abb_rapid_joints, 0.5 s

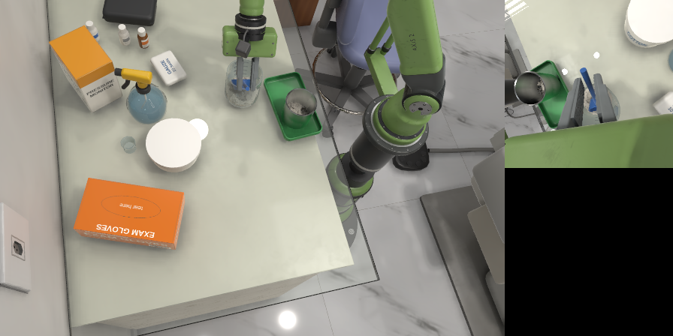R joints 31 28 95 6 84 31, 381 -100 103, 9 50 -86, 99 -17 0, 18. Camera 575 398 927, -19 -35 -92, -97 22 11
MoveAbsJ [31.0,28.3,95.3,5.6,84.1,30.9], vmax, fine, tool0;
g_MoveTo 18.2;

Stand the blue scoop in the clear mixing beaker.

MoveAbsJ [30.9,28.3,95.3,5.5,84.0,31.1], vmax, fine, tool0;
g_MoveTo 40.4;
